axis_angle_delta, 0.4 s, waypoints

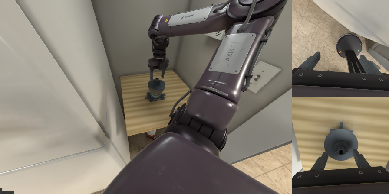R 355 -552 177, 1 0 -100, -53 -85 0, 70. L 321 145 269, 0 0 -100, -18 -98 0, 110. Base. Head -54 45. Camera 101 -70 529, 41 -58 -70, -81 -58 0

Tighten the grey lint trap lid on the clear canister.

right position: -2.0 7.7 2.9; rotation: 0.58 0.60 -0.55 0.4
left position: 0.0 0.1 0.0; rotation: -0.99 -0.08 0.08 0.1
base: 0.0 0.0 0.0
head: 1.0 0.0
